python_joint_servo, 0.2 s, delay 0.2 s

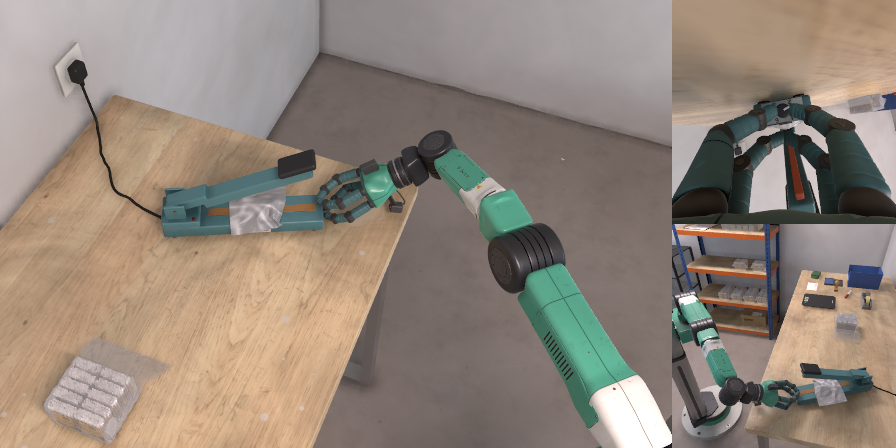R joints 92 76 30 -114 -72 1, 253 -741 37, 86 -22 -45, 33 93 17, 9, tips 18 -13 145, 18 12 146, -18 4 145, -18 -5 145. Torso joints 735. Camera 648 129 1214, -27 -55 -79, -91 41 2
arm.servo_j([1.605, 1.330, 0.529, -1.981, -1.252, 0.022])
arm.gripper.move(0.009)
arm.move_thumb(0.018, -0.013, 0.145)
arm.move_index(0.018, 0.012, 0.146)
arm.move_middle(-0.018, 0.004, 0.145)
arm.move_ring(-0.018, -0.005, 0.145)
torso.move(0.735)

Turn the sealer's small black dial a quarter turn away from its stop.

arm.servo_j([1.608, 1.403, 0.372, -1.997, -1.314, 0.148])
arm.gripper.move(0.000)
arm.move_thumb(0.018, 0.003, 0.138)
arm.move_index(0.018, -0.015, 0.131)
arm.move_middle(-0.018, -0.019, 0.131)
arm.move_ring(-0.018, 0.018, 0.131)
